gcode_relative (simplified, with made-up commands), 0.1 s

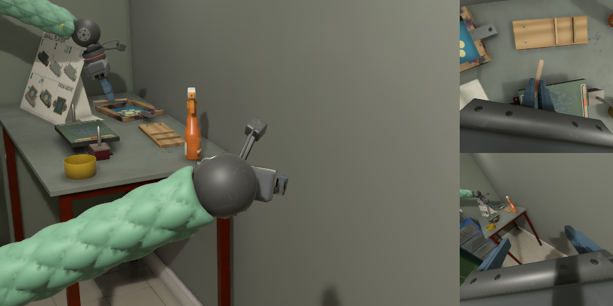R 817 -334 243, 34 90 -27, 91 -39 -13, 110. L 628 753 126, 30 -3 -95, -12 -99 -1, 7. Base. Camera 583 -1394 639, 18 93 -31, 98 -19 -1

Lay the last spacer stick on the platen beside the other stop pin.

T2 G91 G1 X-24.8 Y4.0 Z-1.8 A0.2 B0.2 C5.7 S4.7
